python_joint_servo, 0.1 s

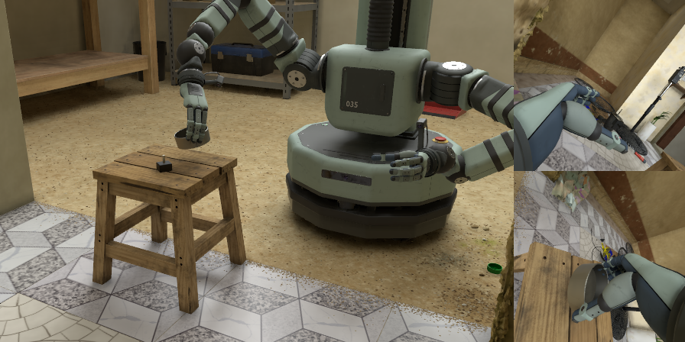R joints 156 31 -1 101 -5 -25 -70, 547 -289 358, 18 -11 -98, 67 74 4, 76, tips 12 -8 104, 18 80 106, 3 81 105, -10 79 103. L joints 78 62 53 134 -71 31 -55, 490 150 347, 59 -81 3, -80 -59 -14, 81, tips 13 10 103, 18 -89 104, 3 -89 105, -11 -90 102. Torso joints 18. Camera 1511 370 699, -83 -43 -35, -46 89 1
right.servo_j([2.727, 0.542, -0.015, 1.760, -0.084, -0.440, -1.218])
right.gripper.move(0.076)
right.move_thumb(0.012, -0.008, 0.104)
right.move_index(0.018, 0.080, 0.106)
right.move_middle(0.003, 0.081, 0.105)
right.move_ring(-0.010, 0.079, 0.103)
left.servo_j([1.361, 1.074, 0.924, 2.344, -1.240, 0.544, -0.954])
left.gripper.move(0.081)
left.move_thumb(0.013, 0.010, 0.103)
left.move_index(0.018, -0.089, 0.104)
left.move_middle(0.003, -0.089, 0.105)
left.move_ring(-0.011, -0.090, 0.102)
torso.move(0.018)

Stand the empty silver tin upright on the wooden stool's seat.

right.servo_j([2.729, 0.536, -0.051, 1.816, -0.138, -0.372, -1.381])
right.gripper.move(0.061)
right.move_thumb(0.012, 0.009, 0.107)
right.move_index(0.017, 0.069, 0.107)
right.move_middle(0.003, 0.072, 0.105)
right.move_ring(-0.009, 0.075, 0.103)
